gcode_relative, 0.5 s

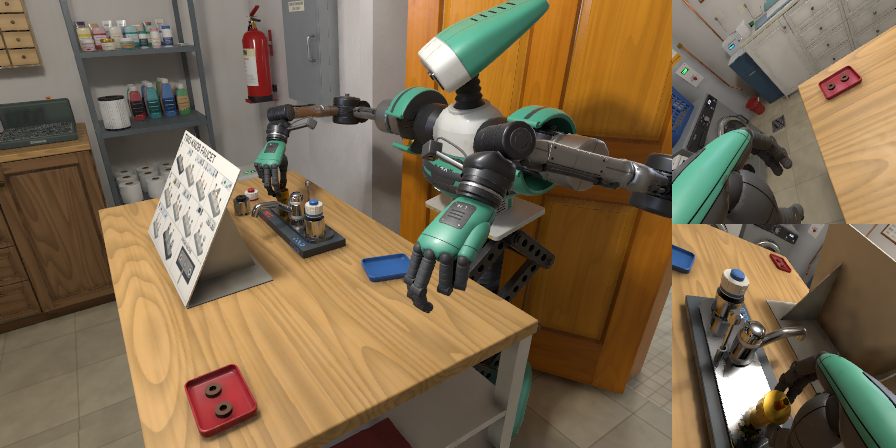R 489 -283 87, -3 6 -100, 74 67 1, 30, tips 15 24 124, 24 71 125, 6 67 124, -10 43 56, -22 42 51. L 545 428 171, 0 0 -100, -98 -21 0, 40, tips 14 -19 124, 24 -74 125, 7 -74 125, -10 -40 66, -21 -39 59. Base. Camera 904 801 519, -43 -79 -43, -87 49 -3

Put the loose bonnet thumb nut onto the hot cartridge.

T1 G91 G1 X0.1 Y-0.5 Z-12.2 A0.0 B0.0 C0.0 S14.5
